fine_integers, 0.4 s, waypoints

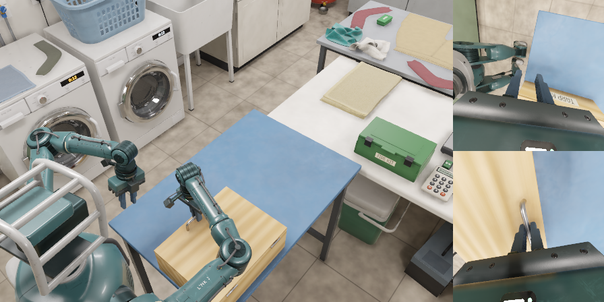R 457 44 954, 0 -8 -100, -2 100 -8, 10. L 313 218 1024, -20 -1 -98, 98 -1 -20, 29. Base. Camera -26 -599 2084, 49 49 -72, 68 -73 -4
45680,4426,95384,236,-31342,1202,965,31263,21831,102378,-21271,-21062,2281,2895,0,0,0

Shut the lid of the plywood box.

45495,4314,95183,242,-31342,1245,2465,31184,21834,102386,-21270,-21061,2265,3394,-16,46,-3
